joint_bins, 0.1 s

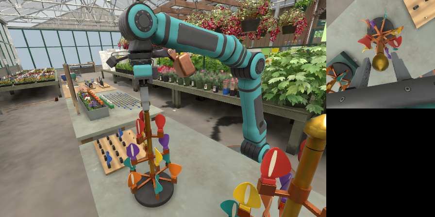R joints 23 17 62 0 101 -161, 748 -297 361, 0 0 -100, -68 -74 0, 42. Base. Camera 1072 18 509, -75 -56 -35, -58 81 -5

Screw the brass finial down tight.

128 128 128 128 128 128 4 128 128 128
